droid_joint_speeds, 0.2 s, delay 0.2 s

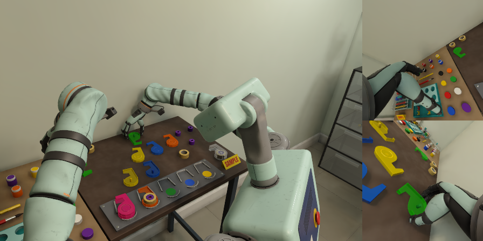R joints 100 63 -71 54 142 -76 -29, 726 -276 12, 0 0 -100, 53 85 0, 48, tips 13 8 105, 18 70 105, 3 68 105. L joints 123 75 -56 103 126 -121 96, 576 203 254, 0 0 -100, -100 0 0, 81, tips 13 10 103, 18 -89 104, 3 -90 105. Torso joints 76. Base. Camera 88 579 689, 38 -78 -49, -88 -47 6

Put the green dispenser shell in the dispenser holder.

[0.03, 0.01, 0.00, 0.01, 0.00, -0.03, 0.03, 0.63, 0.001, 0.015, -0.001, -0.005, -0.015, -0.001, 0.000, -0.018, -0.002, 0.00, 0.00, 0.00, 0.00, 0.00, 0.00, 0.00, 0.00, 0.000, 0.000, 0.000, 0.000, 0.000, 0.000, 0.000, 0.000, 0.000, 0.000, 0.000, 0.000, 0.00]
